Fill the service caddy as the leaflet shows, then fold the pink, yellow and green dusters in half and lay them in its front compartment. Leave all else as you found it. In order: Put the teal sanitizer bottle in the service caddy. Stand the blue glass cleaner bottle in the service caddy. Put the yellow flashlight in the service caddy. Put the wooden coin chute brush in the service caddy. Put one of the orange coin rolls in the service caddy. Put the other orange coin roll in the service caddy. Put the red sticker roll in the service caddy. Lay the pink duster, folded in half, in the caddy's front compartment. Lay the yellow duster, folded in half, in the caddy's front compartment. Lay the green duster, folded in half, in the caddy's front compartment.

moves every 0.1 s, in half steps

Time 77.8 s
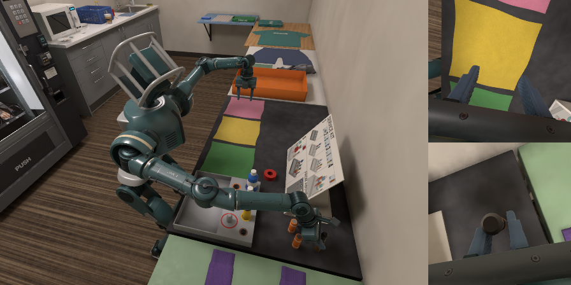C540 R592704350550584480463500407022e490657371 L541667544500600500597500477060e482635587

hold
R500500500500500500496
hold
R500500500500500500496
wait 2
R500494500
R500486500
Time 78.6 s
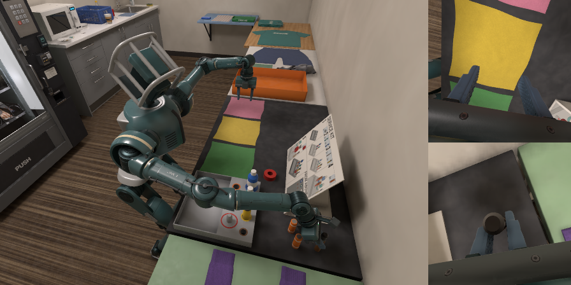C540 R592704350550584480463500407019e490657371 L541667544500600500597500477060e482635587

R497476500
R497470500
R496464499
R496458502
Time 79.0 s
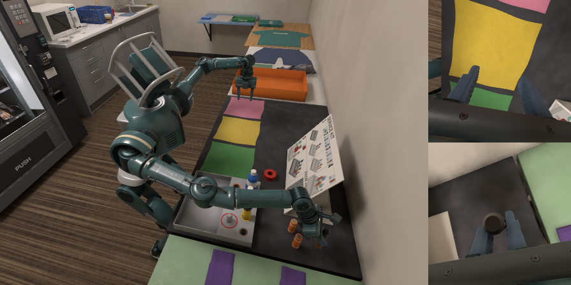C540 R591698350550584480463500407019e489654369 L541667544500600500597500477060e482635587

R493452502
R492446501
R489444502
R486444502
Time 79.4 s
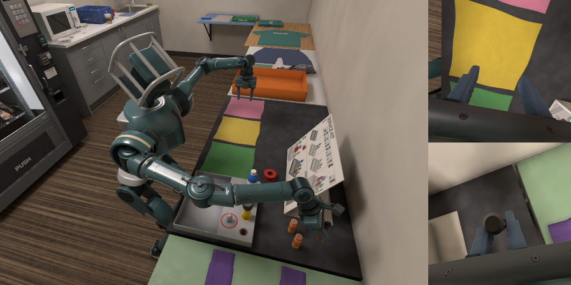C540 R590686351550584480463500407019e487649366 L541667544500600500597500477060e482635587

R483446502
R481448506
R472452507500498500500
R462462507500494500500
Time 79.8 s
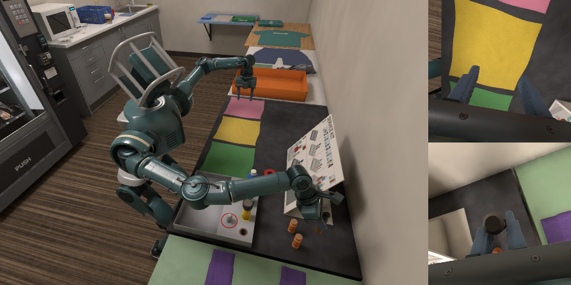C540 R585675352551584480464500407019e483644360 L541667544500600499597500477060e482635587

R451476506500490500500
R445490506500488500500
R445500506500488500500
R444504508500488500500
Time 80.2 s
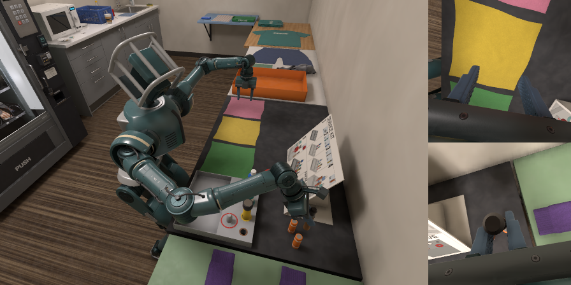C540 R575672353552584483470500405019e473645349 L541667544500600499597500477060e482635587

R442502507502486501500
R442502507502486501500
R442502507500486500500
R442502507500486500500
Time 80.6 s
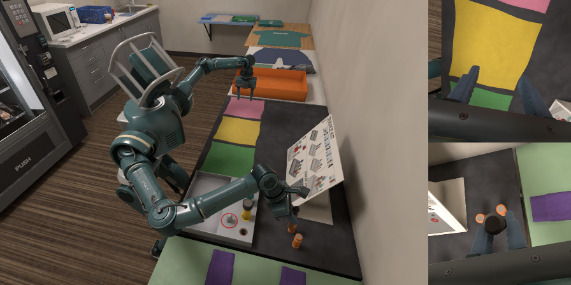C540 R562672355554584489480500402019e461647340 L541667544500600499597500477060e482635587

R442502507500486500500
R442502507500488500500
R444500508500488503500
R444500508500486503500
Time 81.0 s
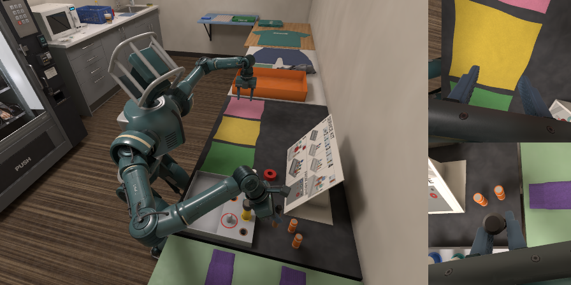C540 R550673356555584494490500401019e450648335 L541667544500600499597500477060e482635587

R442502507500486500500
R442506507500488500500
R447514510500490500500
R455524514500492500500
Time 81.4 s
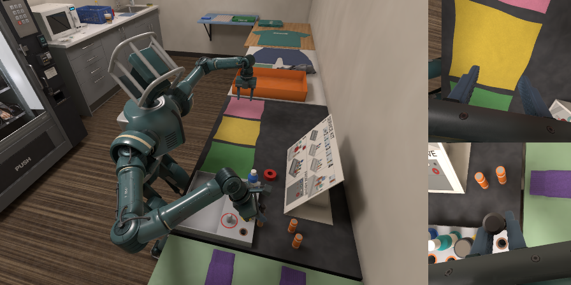C540 R536674358555584500500500400019e439649331 L541667544500600499597500477060e482635587

R462538514
R472546514
R479546514
R484540511
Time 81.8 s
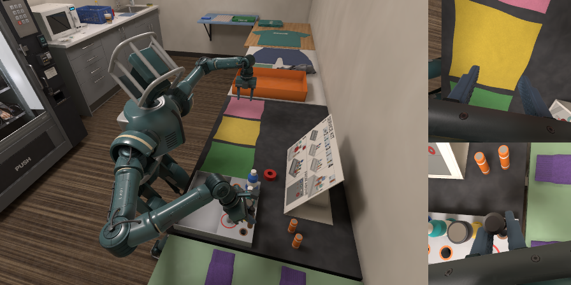C540 R529683362555584501502500400019e432652330 L541667544500600499597500477060e482635587

R490534507
R494528505
R498522503
R499516502
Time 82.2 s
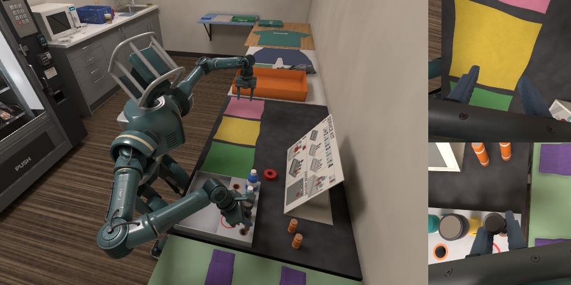C540 R528690363555584501502500400019e430653330 L541667544500600500597500477060e482635587

hold
hold
hold
hold
R488506503
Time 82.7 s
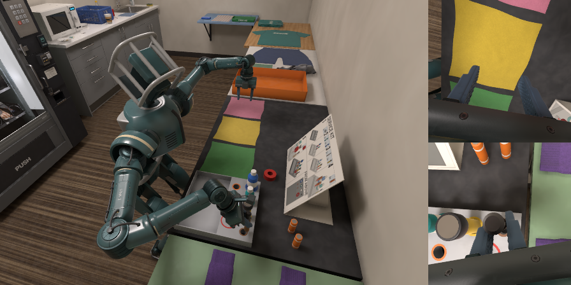C540 R527691363555584501502500400019e430653330 L541667544500600500597500477060e482635587

R478514506
R484514505
R496510502
R500508500
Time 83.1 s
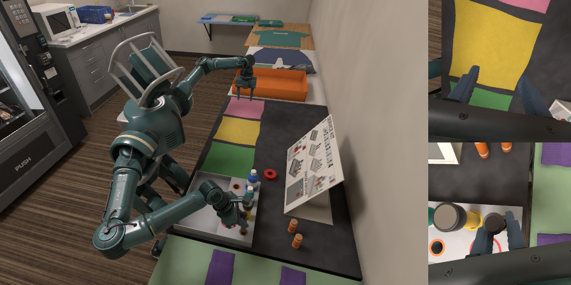C540 R524693364555584501502500400019e427653329 L541667544500600500597500477060e482635587

R500508500
R500506500
R500506500
R500508500
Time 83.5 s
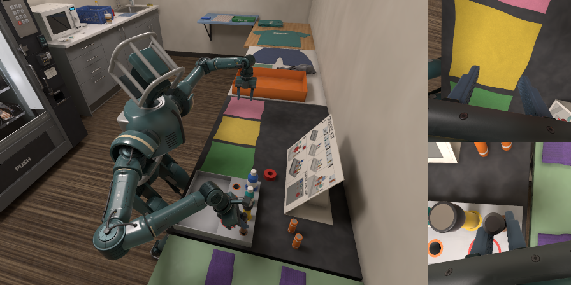C540 R525695364555584501502500400019e427654329 L541667544500600500597500477060e482635587

R500510500
R500510500
R500512500
R500514500
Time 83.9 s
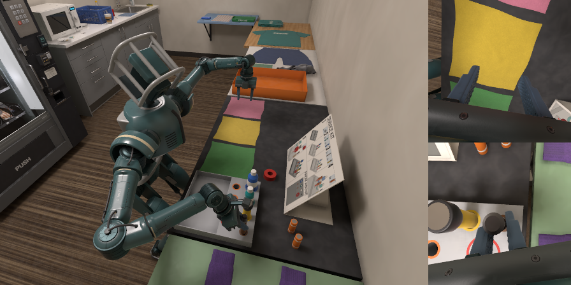C540 R525697364555584501502500400019e427654329 L541667544500600500597500477060e482635587

R500514500
R498514499
R500516500
R500516500
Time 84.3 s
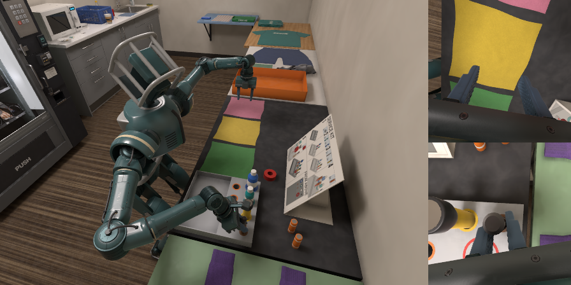C540 R525701364555584501502500400019e427655329 L541667544500600500597500477060e482635587

R500514500
R500510500
R500508500
hold
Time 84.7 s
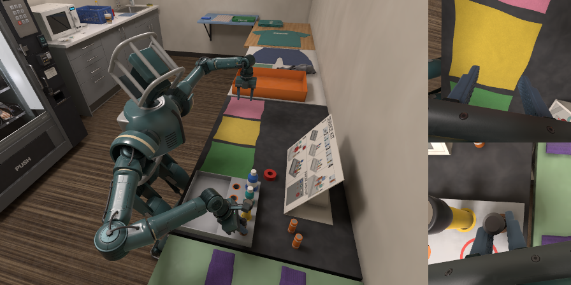C540 R525703364555584501502500400019e427656330 L541667544500600500597500477060e482635587

hold
hold
R500500500500500500520
hold
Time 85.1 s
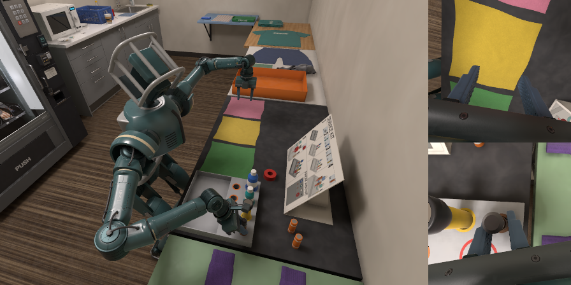C540 R525703364555584501502500400023e427656330 L541667544500600500597500477060e482635587

hold
hold
hold
hold
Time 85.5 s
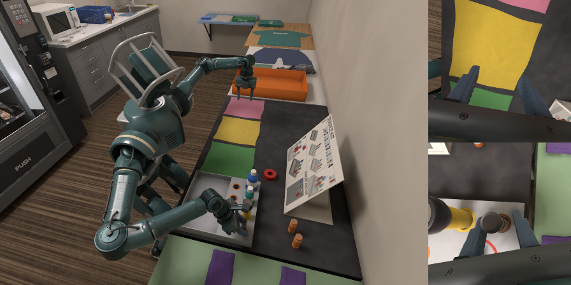C540 R525703364555584501502500400039e427656330 L541667544500600500597500477060e482635587

hold
hold
hold
R497494500
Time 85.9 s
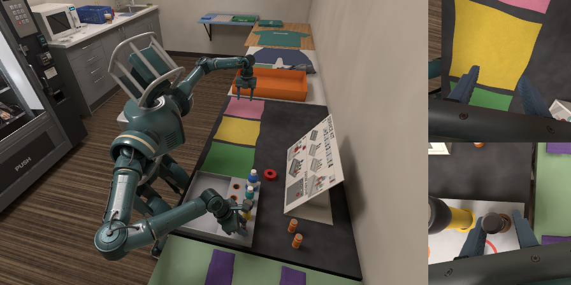C540 R525703364555584501502500400039e427656330 L541667544500600500597500477060e482635587

R496486499
R494478501
R493472500
R493464500
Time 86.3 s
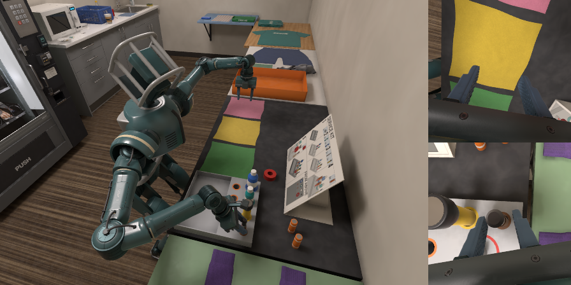C540 R523698364555584501502500400039e426655329 L541667544500600500597500477060e482635587

R492458501
R493450500
R497444498
R501442498
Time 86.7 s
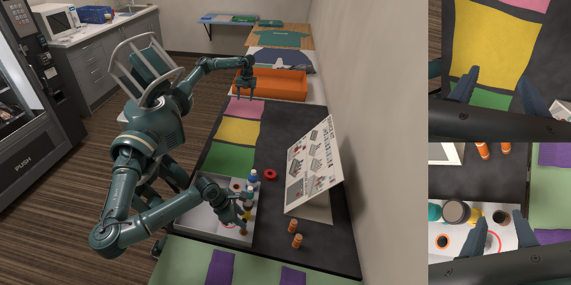C540 R522686364555584501502500400039e425652329 L541667544500600500597500477060e482635587

R504440501
R509440502
R516444502
R530458503501506506500
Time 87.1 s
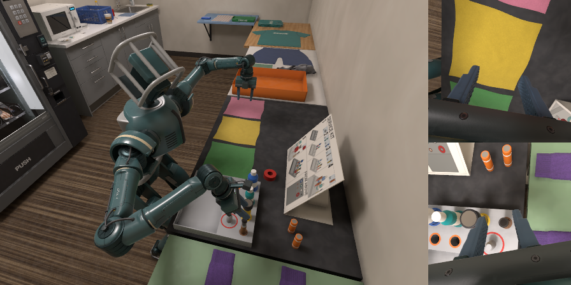C540 R524675364555584501502500400039e430650330 L541667544500600500597500477060e482635587

R544474505503512510500e569486511 Le501500498
R554484508502514511500
R554492508500514510500
R554496511501516508500
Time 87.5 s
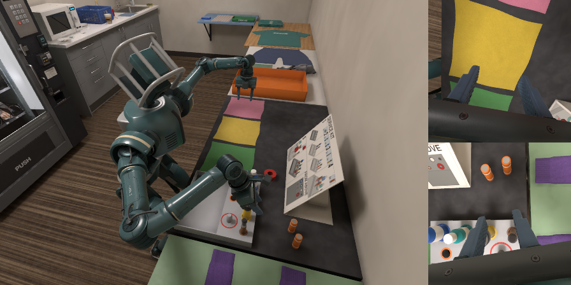C540 R535671365548588497492501400039e446648333 L541667544500600500597500477060e482635586

R556496509501516508500
R556494509502514511500
R557494510503514510500
R556494512501514508500
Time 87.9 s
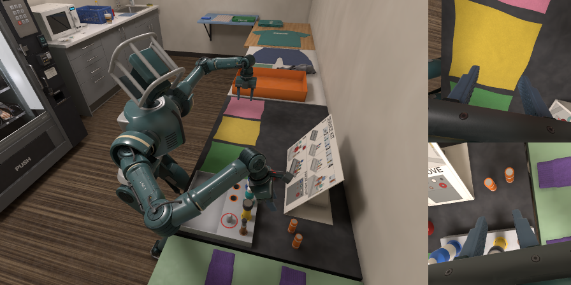C540 R549670368539592493479501402039e461645340 L541667544500600500597500477060e482635586

R556494509501516508503
R556496509503516510500
R554500511502514511500
R551512508501512508500
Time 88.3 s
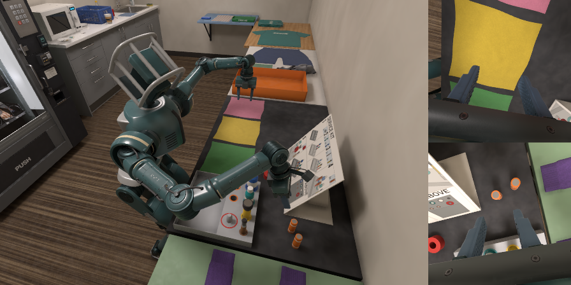C540 R561669370531595490468501405042e475642351 L541667544500600500597500477060e482635586

R544526505501510506500
R533544500
R521552498
R514552495
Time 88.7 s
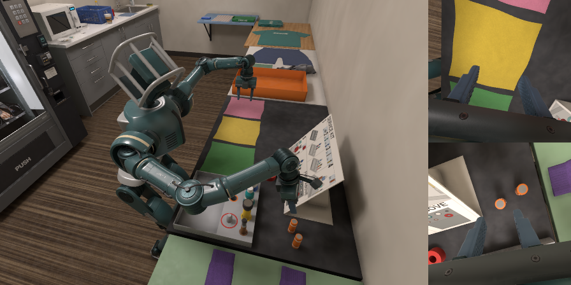C540 R567677370529595489465500406042e480644357 L541667544500600500597500477060e482635586

R511546496
R510538497
R508530499
R506522499
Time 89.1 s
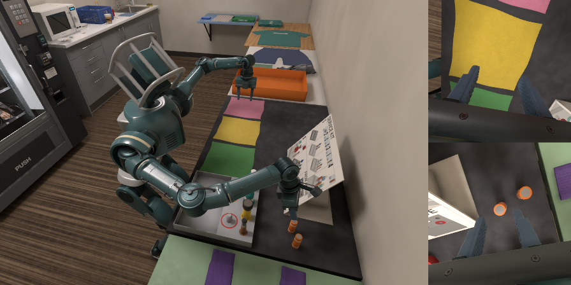C540 R569686369529595489465500406042e481648357 L541667544500600500597500477060e482635586

R503514500
R500508500
R500502500
hold
hold
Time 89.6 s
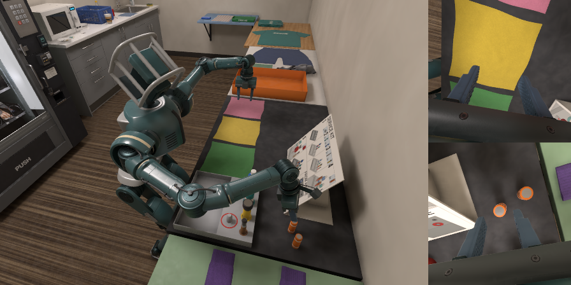C540 R569688369529595489465500406042e481649357 L541667544500600500597500477060e482635586

hold
hold
R502506501
R503514500
R506522499
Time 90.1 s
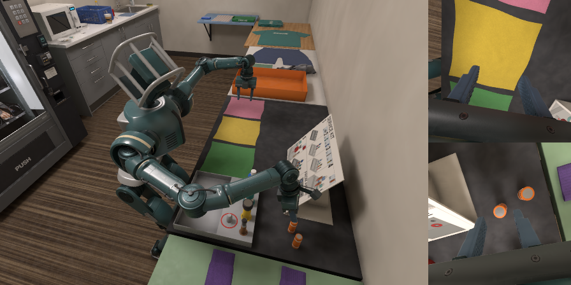C540 R570690369529595489465500406042e481650357 L541667544500600500597500477060e482635586

R506526499
R506534499
R506542499
R507544500500502500500
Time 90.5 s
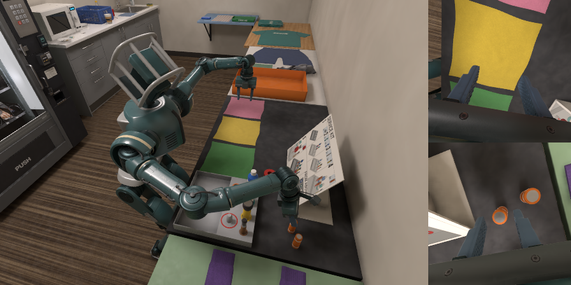C540 R571698369529595489465500406042e482653358 L541667544500600500597500477060e482635586

R506542499
R504536498
R503528500
R503522500
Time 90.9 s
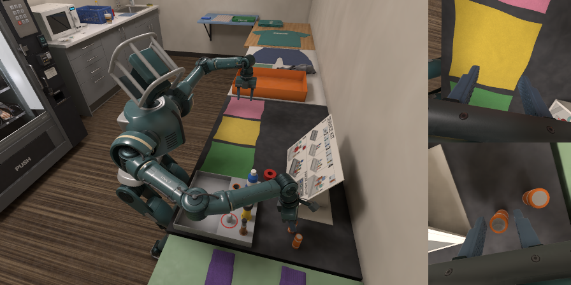C540 R572705369529595489464500407042e482656359 L541667544500600500597500477060e482635586

R503514500
R501508498
R500502500
hold
hold
